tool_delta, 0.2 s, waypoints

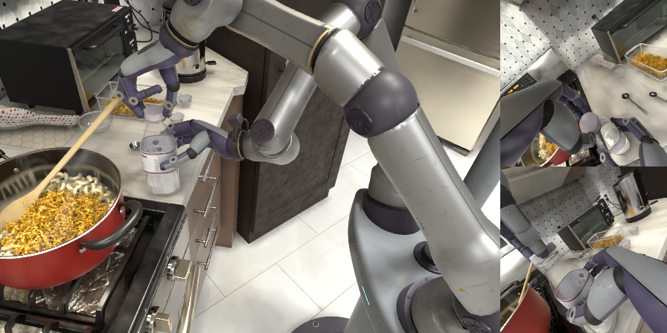R -159 485 624, -88 35 -33, -36 0 93, 62, tips 18 9 137, 26 87 138, 5 86 138, -15 84 134. L -166 373 614, 0 100 -1, 99 0 -13, 34, tips 17 -25 136, 25 -78 138, 5 -73 138, -11 -28 71. Camera 579, 4 64 77, 100 -6 0

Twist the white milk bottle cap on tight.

R500500500500500500485t499515499i501492499m499494499r499499500 L500500500500500500485t497490498i500506499m500502499r500500500
